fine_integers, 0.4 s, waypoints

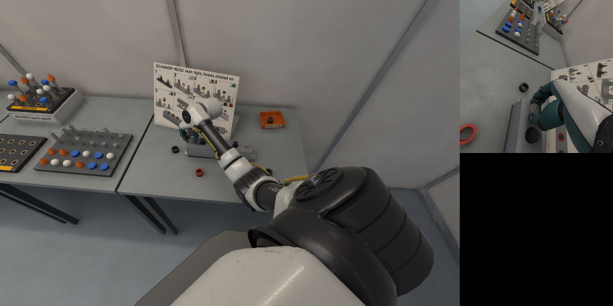R 569 -286 913, -1 0 -100, 92 38 -1, 17, tips 15 31 125, 24 62 125, 6 63 125, -10 41 58, -21 40 53. Base. Head -41 53. Camera 48 -53 1539, 45 -40 -80, -66 -75 0
56905,-28588,91252,-17439,-26079,92,1699,1480,3067,12457,2374,6248,12539,596,6284,12537,-987,4103,5800,-2131,3998,5308,0,0,0,-7192,9207

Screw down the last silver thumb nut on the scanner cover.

56990,-28535,91207,-26601,-16636,124,213,1680,4867,11857,2271,5479,12244,577,5498,12215,-987,4203,5600,-2119,4080,5181,26,-42,1,-7187,9204
